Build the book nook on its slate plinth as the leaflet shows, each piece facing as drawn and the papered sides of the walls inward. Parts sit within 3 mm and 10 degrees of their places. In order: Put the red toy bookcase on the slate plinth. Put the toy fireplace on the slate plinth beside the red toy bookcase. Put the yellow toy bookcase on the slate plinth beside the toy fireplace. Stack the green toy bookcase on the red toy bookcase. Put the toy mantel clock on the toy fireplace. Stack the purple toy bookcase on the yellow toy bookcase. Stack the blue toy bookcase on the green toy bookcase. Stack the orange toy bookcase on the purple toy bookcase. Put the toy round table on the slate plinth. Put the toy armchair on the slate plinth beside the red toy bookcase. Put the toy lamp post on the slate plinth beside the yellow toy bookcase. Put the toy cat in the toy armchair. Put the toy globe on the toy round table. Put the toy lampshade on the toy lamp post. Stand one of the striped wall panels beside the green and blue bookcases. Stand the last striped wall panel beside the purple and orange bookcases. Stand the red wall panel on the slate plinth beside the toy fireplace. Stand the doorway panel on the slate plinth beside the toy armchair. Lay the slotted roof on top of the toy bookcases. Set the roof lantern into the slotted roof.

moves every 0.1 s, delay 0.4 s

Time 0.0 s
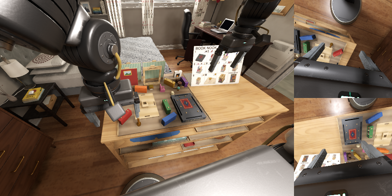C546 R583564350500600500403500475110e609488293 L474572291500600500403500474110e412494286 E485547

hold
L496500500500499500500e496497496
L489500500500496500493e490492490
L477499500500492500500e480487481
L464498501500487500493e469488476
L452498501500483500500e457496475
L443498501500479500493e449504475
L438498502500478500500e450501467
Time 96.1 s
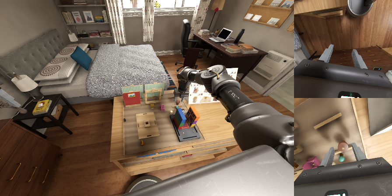C546 R567672396500600500600500499055e575571341 L386570294500600500481500402059e362495237 E485547

R500500500500500500460
R500500500500500500460
R500500500500500500460
R500500500500500500463
hold
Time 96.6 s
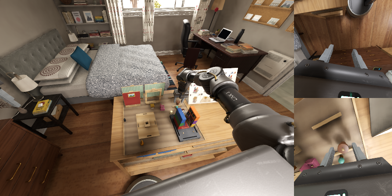C546 R567674396500600500600500499055e573573341 L386570294500600500481500402059e362495237 E485547

hold
hold
hold
R500496499
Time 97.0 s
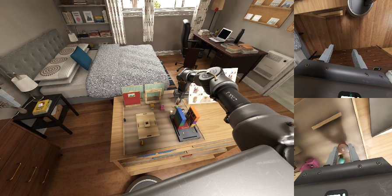C546 R567674396500600500600500499032e573574341 L386570294500600500481500402059e362495237 E485547

R500492499
R498483499
R495476496
R486470490
R477471482500499500500
R465476472
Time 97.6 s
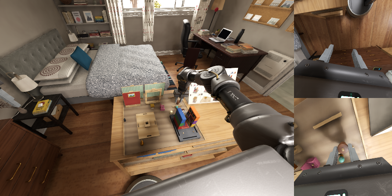C546 R567672396500600500600500499031e574572341 L386570294500600500481500402059e362495237 E485547

R457482463499498500500
R457488454499498500500
R462491449499498500500
R469493442
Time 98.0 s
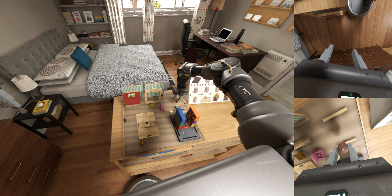C546 R558659389500600501600500500031e583560341 L386570294500600500481500402059e362495237 E485547

R472494438499499501500
R475496437499499501500
R477499439499498500500
R480506447
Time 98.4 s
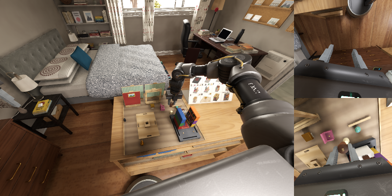C546 R544655373500600501600499502031e586558340 L386570294500600500481500402059e362495237 E485547

R484515459
R490526475
R495534487
R499534495
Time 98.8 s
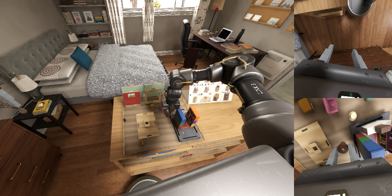C546 R534654348500600501600500504031e588558339 L386569294500600500481500402059e361495237 E485547

R500529498
R500521500
R499515499
R499509500
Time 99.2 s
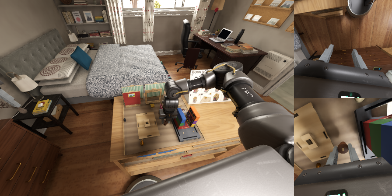C546 R530666339500600500600500504031e583568340 L386570294500600500481500402059e362495237 E485547

R500505500
hold
R501501500
hold
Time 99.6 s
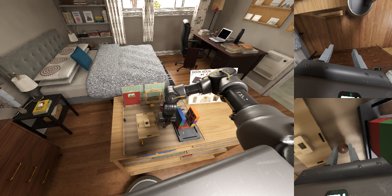C546 R530673339500600500600500504031e582573339 L386570294500600500481500402059e362495237 E485547

hold
hold
R500500500500500500516
hold
hold
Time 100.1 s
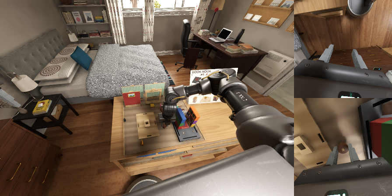C546 R530674339500600500600500504031e582574339 L386570294500600500481500402059e362495237 E485547

hold
R500497499e500495501
R500492499e500490502
R497484499501499500500e499486503
R492478498502497500500e497487503
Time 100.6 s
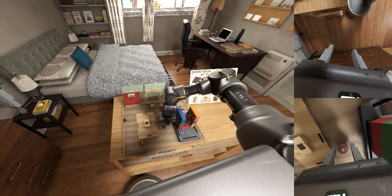C546 R530674339500600500600500504047e582574339 L386570294500600500481500402059e362495237 E485547

R480476495504495500500e485486506
R467479492506492501504
R452487488509489501500
R442492485511486502505
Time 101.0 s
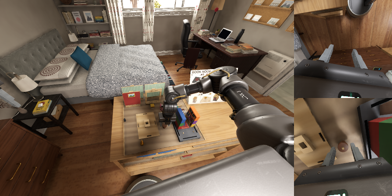C546 R530671339500600501600500505047e582570340 L386570294500600500481500402059e362495237 E485547

R436497483512485503500
R435498483512484503500
R436498484512484504500e434504493
R436498483512484505503e437503489
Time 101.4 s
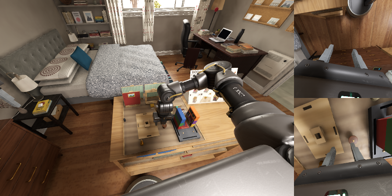C546 R518663336498600509599500515048e571567342 L386570294500600500481500402059e361495237 E485547

R436498483512485506500
R436498483512485507500
R435498484511484507500
R436498484511484508500
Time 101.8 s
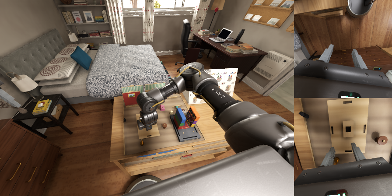C546 R492662330491597524593500536052e545569342 L386570294500600500481500402059e362495237 E485547

R436497484510484509500e464505481
R436498484510484509500
R436498484509484509500
R437498484509484510500e483517485
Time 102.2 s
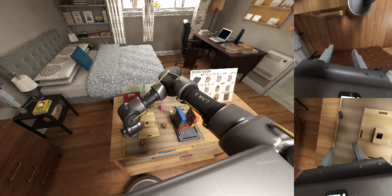C546 R462661323474589536581500558055e519572334 L386570294500600500481500402059e362495237 E485547

R443497486508486510500e493525488
R452498489506488509500e497524490
R465498492504491507500e499518493
R478499495503494505500e499509496
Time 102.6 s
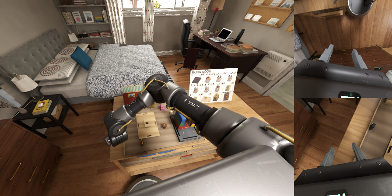C546 R439660317458581540569500573055e509574328 L386570294500600500481500402059e362495237 E485547

R490499498501497503500
R497500501
hold
hold
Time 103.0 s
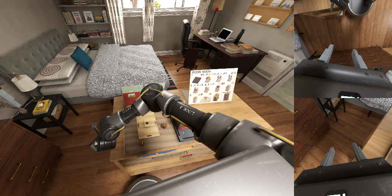C546 R418659311442572539555499584055e505583323 L386570294500600500481500402059e362495237 E485547

hold
hold
hold
B500500495
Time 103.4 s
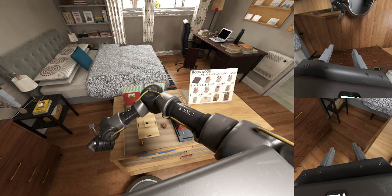C546 R416660311440571538553500585055e506583323 L386570294500600500481500402059e362496237 E485547

B500500486
B500500475
L502500502 B500500465
R502500501 B500500455
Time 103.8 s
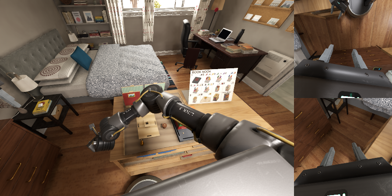C546 R416660311440571538553500585055e506583323 L386570294500600500481500402059e362496237 E485547

R502500501 B500500447
L502499501 B500500439
B500500433
B500500427
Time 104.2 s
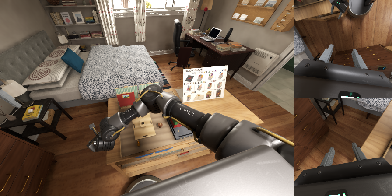C546 R416660312440571538553500584055e504583323 L386570294500600500481500402059e362496235 E485547

B500500424
B500500419
R501499501 B500500417
L501500500 B500500416
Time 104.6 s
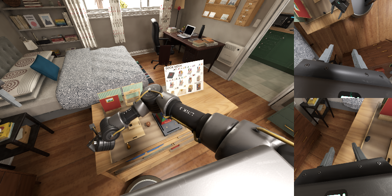C546 R417660312440571538553500585055e503583323 L386570295500600500481500402059e362495234 E485547

B500500417
R501500499 B500500420
B500500423
B500500428
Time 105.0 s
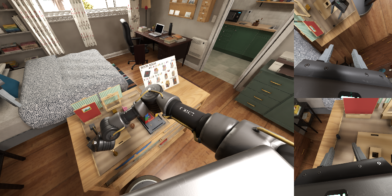C546 R417660312440571538553500585055e503583323 L386570295500600500481500402059e361495233 E485547

B500500433
B500500441
B500500448
B500500458
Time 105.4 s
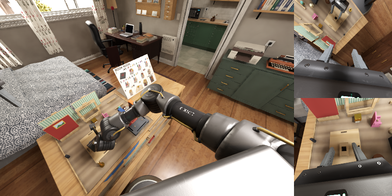C546 R417660312440571538553500585055e503583323 L386570295500600500481500402059e361495233 E485547

R499500499 L499499498 B500500466
B500500476
R499500498 L499500498 B500500487
hold
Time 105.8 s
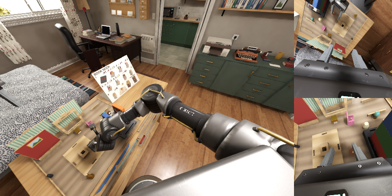C546 R417660312440571538553500585055e506583323 L386570295500600500481500402059e362495237 E485547

hold
L499500499
hold
hold
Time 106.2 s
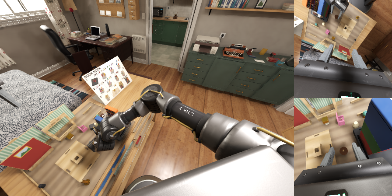C546 R416660311440571538553500585055e505583323 L386570294500600500481500402059e361495237 E485547

R500499500
hold
hold
R500500500
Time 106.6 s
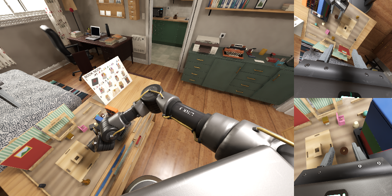C546 R416660311440571538553500585055e506583323 L386570294500600500481500402059e362496237 E485547

hold
hold
E494503
E488506
E486507
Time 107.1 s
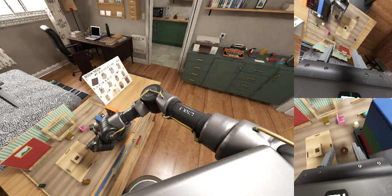C546 R416660311440571538553500585055e506583323 L386570294500600500481500402059e362496237 E485547

hold
hold
hold
hold
hold
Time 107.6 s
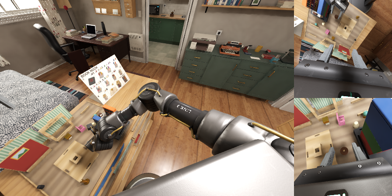C547 R413659309439571536550500586055e502583323 L384570290500600500484500401059e361495232 E483548

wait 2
R500501499
R500503499e503508499
R500505499e505512499
R500507500e505512499
R500506499e503508499
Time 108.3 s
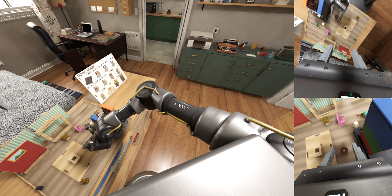C548 R412659307438571535549500587055e501583324 L382569289500600500486500401059e361495230 E482548

R500504499
R500502500
hold
hold
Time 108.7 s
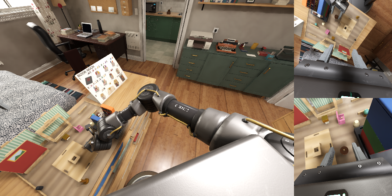C548 R412661307438571535549500587055e502586323 L382569289500600500486500401059e361495230 E482548

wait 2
R500501499500499500500
R500503499500498500500
R500506499500497500500
R500509500500497500500
R500513499500497500500e504509499
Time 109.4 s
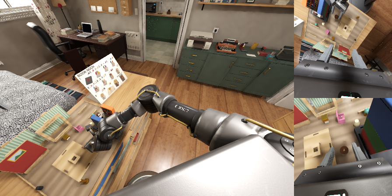C548 R412662307438571535549500587055e502587323 L382569289500600500486500401059e361495230 E482548

R500517499e507516497
R501519499e506518495
R501518500e505516495
R501514500e506515496
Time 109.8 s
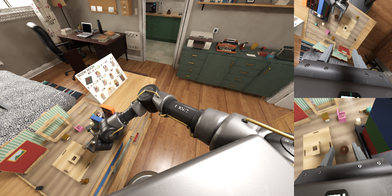C548 R412665307437571532545500589055e503588323 L382569289500600500486500401059e361495230 E482548

R500509500e506512497
R500504501
hold
hold
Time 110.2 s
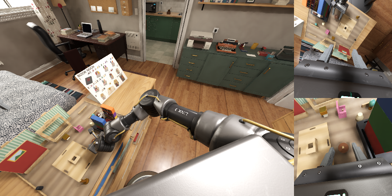C548 R412671306437571532545500589055e504594321 L382569289500600500486500401059e361495230 E482548

R500499499500500500460
R500500499500500500460
R500500500500500500460
R500500500500500500460
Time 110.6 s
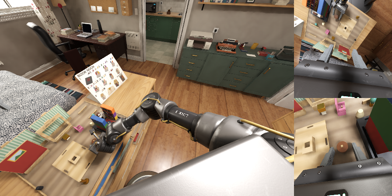C548 R412674307437571532545500590055e506597320 L382569289500600500486500401059e361495230 E482548

R500500500500500500461
hold
hold
hold
R500496500
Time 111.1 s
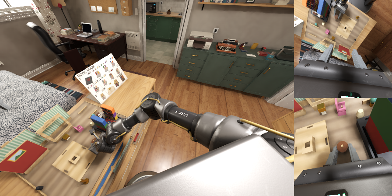C548 R412674306437571532545500590032e506597320 L382569289500600500486500401059e361495230 E482548

R501493500
R506487500
R513483499500499500500
R526481497
R539483497500499500500
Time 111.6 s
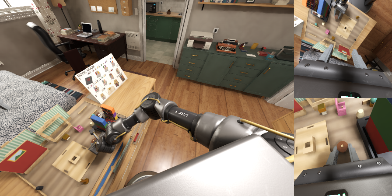C548 R412673306437571532545500590032e506597320 L382569289500600500486500401059e361495230 E482548

R549488498500498500500
R553492501
R547495512500498500500
R536495526500498500500
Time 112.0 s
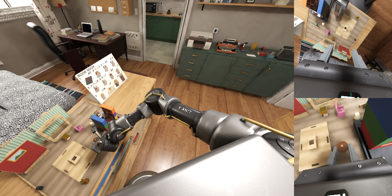C548 R419667305436571531544500590032e510594325 L383570289500600500486500401059e361495230 E482548

R521496542500498500500
R509496552500498500500
R500498553500498500500
R496500545500498500500
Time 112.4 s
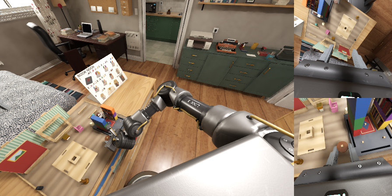C548 R438663308435570529541500591032e525591334 L382569289500600500486500401059e361495230 E482548

R494504532
R492506519
R493506509
R494504504500500500500
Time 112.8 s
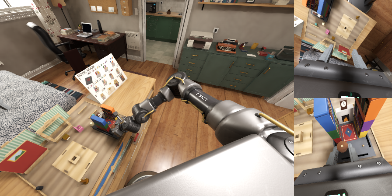C548 R441662329435571527538500592032e537582341 L382569289500600500486500401059e361495230 E482548

hold
hold
hold
hold
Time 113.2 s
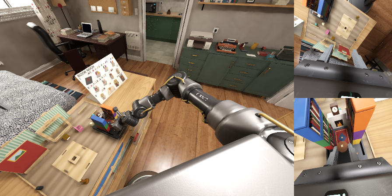C548 R439664335435571527538500592032e536583341 L382569289500600500486500401059e361495230 E482548

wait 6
R496500501
R491500503
R484500506
R480501507
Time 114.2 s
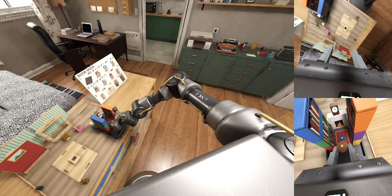C548 R438665335435571527538500592032e536583341 L382569289500600500486500401059e361495230 E482548

R478501508
R481502507e481500494
R487503506
R493504503
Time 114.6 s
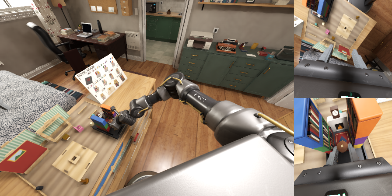C548 R434665337434571527538500593032e533583340 L382569289500600500486500401059e361495230 E482548

R498505501
R499505499
R500505499
R500504500
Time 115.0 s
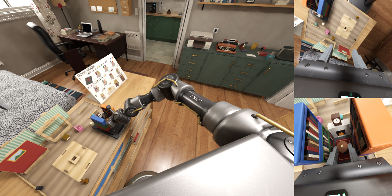C548 R427666340435571527538500592032e526583338 L383569289500600500486500401059e361495230 E482548

R500503500
hold
hold
L500506503500498500500
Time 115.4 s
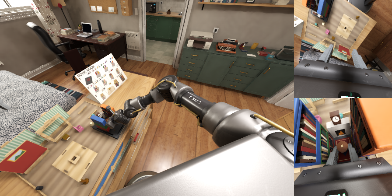C548 R427668340435571527538500592032e525585337 L382569289500600500486500401059e361495230 E482548

R500500500500500500510 L499514507500495501503
R500500500500500500505 L498527513500490502500
L497537519500485502500
R502499499 L497549525500481502500
R504498499 L496555528500479503500e499523540
